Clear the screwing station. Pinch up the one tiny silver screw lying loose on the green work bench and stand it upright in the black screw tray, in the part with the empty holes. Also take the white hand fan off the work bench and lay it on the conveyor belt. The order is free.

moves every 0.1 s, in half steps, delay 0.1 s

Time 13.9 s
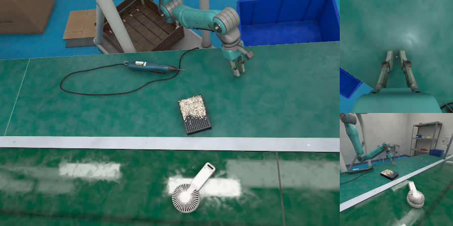C565 R532730394523593471422500438016

R499506502
R497506501
R498504499
R500504500
R499504502
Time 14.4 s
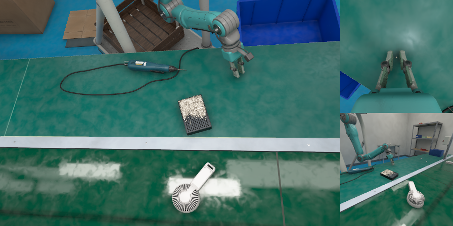C565 R532732394523593471422500438016

R499498502
hold
hold
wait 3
R499494502
R499492502
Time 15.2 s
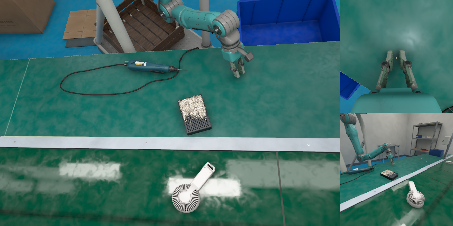C565 R532732394523593471422500438016

hold
R498496499
R498496499500500500484
hold
R499498502
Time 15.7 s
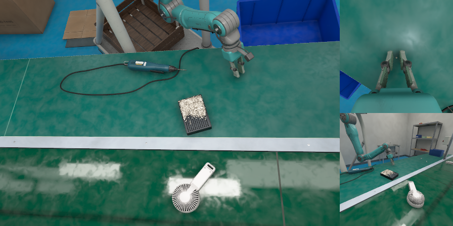C565 R532731394523593471422500438015

hold
hold
hold
hold
R499492502
R499484502
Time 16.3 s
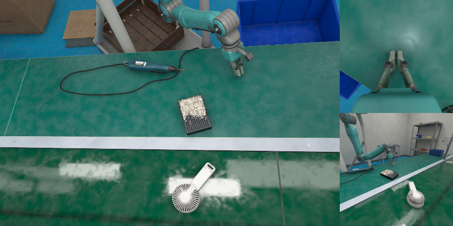C565 R532731394523593471422500438003

R499474502
R499472502
R500478500
R498484499
hold
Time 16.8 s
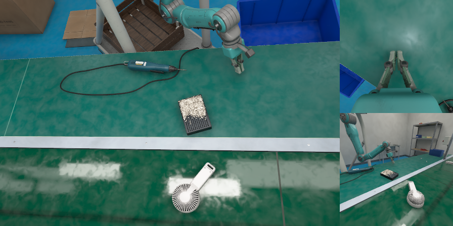C565 R532726394523593471422500438003

R499494502
hold
hold
R494482495
R486464484500502500500
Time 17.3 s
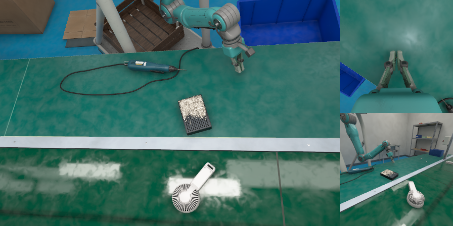C565 R532725394523593471422500438003

R470456462500508500500
R453458439500514500500
R436472419500520500500
R426490408499526502500
R424498404499526502500
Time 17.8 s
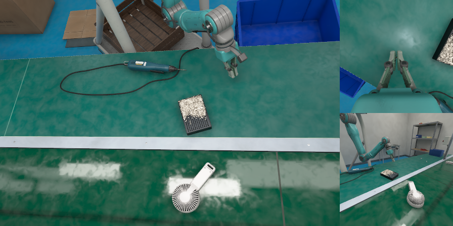C565 R522716381521593469416500446003

R424498404499526502500
R424498404496526503500
R425498405496524503500
R426500408499522502500
R431504412499522502500
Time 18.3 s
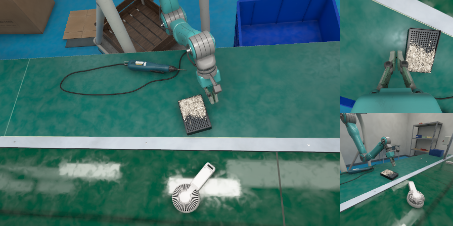C565 R502716354512593465406499467003

R446516434497518501500
R466528457497510501500
R483530480
R496522495
hold
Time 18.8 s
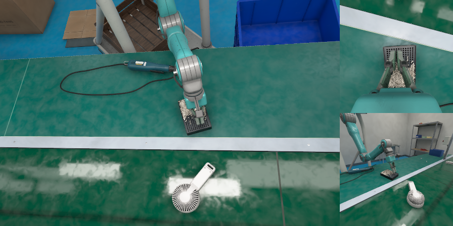C565 R490721338507593463402499479003

hold
R499498502500502500500
hold
R501498503500500500500
hold
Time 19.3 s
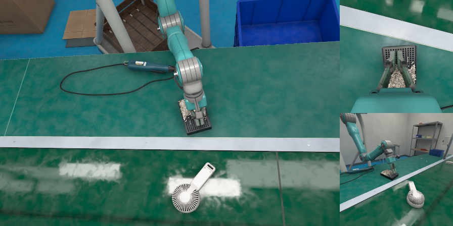C565 R490723338506593463402498480003

hold
hold
R500508500
R500518500
R499516502
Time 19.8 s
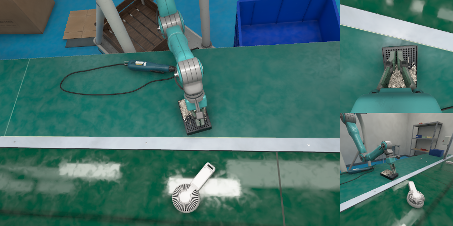C565 R490725338506593463402498480003

R499508502
R499502502
hold
hold
R500498500
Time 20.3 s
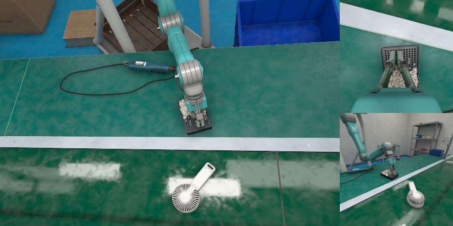C565 R490726338506593463402498480003

hold
hold
hold
hold
hold
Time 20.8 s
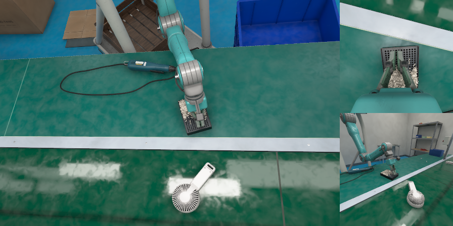C565 R490726338506593463402498480003

hold
R499496502500500500510
R499496502500500500504
R499492502
R500476504
R499454511500500500540
R494436524500500500540
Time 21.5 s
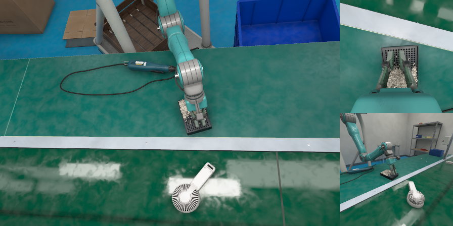C565 R490724338506593463402498480016

R494430533500500500540
R495442531500500500540
R496460521500500500540
R497480510500500500540
R498494504500500500540
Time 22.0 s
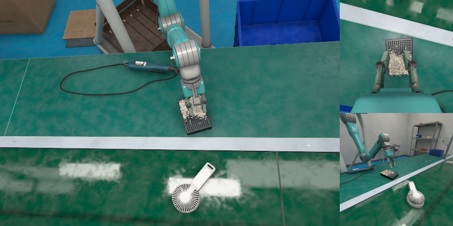C565 R489709345506593463402498480050

R499498502500500500540
R499498502500500500530
hold
hold
hold
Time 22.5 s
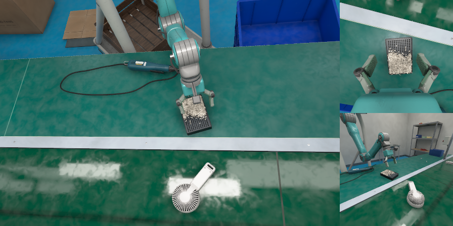C565 R489709345506593463402498480096

hold
hold
hold
hold
hold
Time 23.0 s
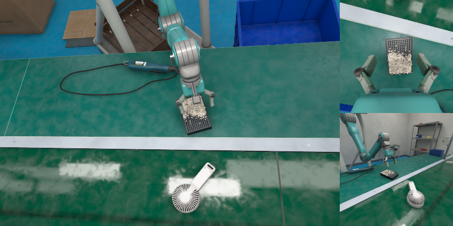C565 R489709345506593463402498480096

hold
hold
hold
hold
hold
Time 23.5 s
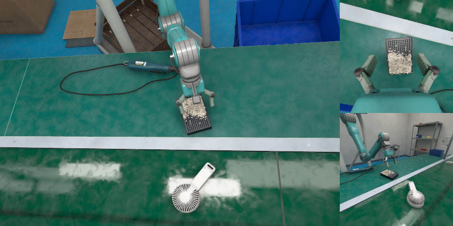C565 R489709345506593463402498480096

done
